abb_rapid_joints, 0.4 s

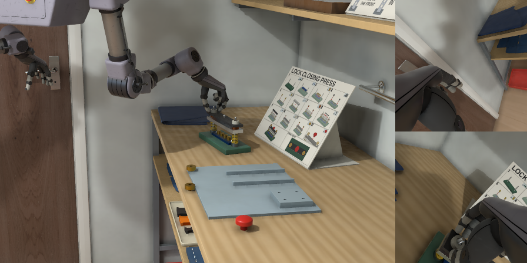R joints 12 -3 87 -27 -68 39, 542 -318 117, 1 -3 -100, 81 -59 3, 29, tips 15 25 124, 22 69 125, 5 69 125, -11 41 63, -27 38 57. L joints -34 33 137 11 -63 26, 320 340 175, 0 0 -100, -100 0 0, 96, tips 15 12 123, 26 -105 124, 5 -106 125, -16 -106 122, -40 -102 103. Torso joints 605. Base. Camera -1264 -1224 589, 85 46 -27, 48 -88 1
T_ROB_R: MoveAbsJ [11.8,-2.7,86.7,-27.3,-68.0,39.2], vmax, fine, tool0;
T_ROB_R: g_MoveTo 29.1;
T_ROB_R: Set_thumb [14.5,25.1,124.4];
T_ROB_R: Set_index [22.5,69.4,125.4];
T_ROB_R: Set_middle [5.0,69.0,125.3];
T_ROB_R: Set_ring [-11.5,40.9,62.6];
T_ROB_R: Set_little [-27.3,38.3,56.7];
T_ROB_L: MoveAbsJ [-33.9,32.8,136.8,11.4,-63.5,26.2], vmax, fine, tool0;
T_ROB_L: g_MoveTo 96.0;
T_ROB_L: Set_thumb [15.0,12.0,123.1];
T_ROB_L: Set_index [25.9,-105.4,124.4];
T_ROB_L: Set_middle [5.0,-106.2,125.3];
T_ROB_L: Set_ring [-16.1,-106.4,121.7];
T_ROB_L: Set_little [-39.7,-102.0,103.2];
Set_torso [604.9];
Set_base [0.0,0.0,0.0];

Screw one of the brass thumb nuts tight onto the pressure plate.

T_ROB_R: MoveAbsJ [11.7,-2.7,88.0,-27.0,-69.0,38.6], vmax, fine, tool0;
T_ROB_R: g_MoveTo 30.4;
T_ROB_R: Set_thumb [14.6,22.9,124.4];
T_ROB_R: Set_index [22.3,71.0,125.3];
T_ROB_R: Set_middle [5.0,69.6,125.3];
T_ROB_R: Set_ring [-11.5,40.3,65.7];
T_ROB_R: Set_little [-27.2,37.1,59.5];
Set_base [-0.1,0.0,0.0];
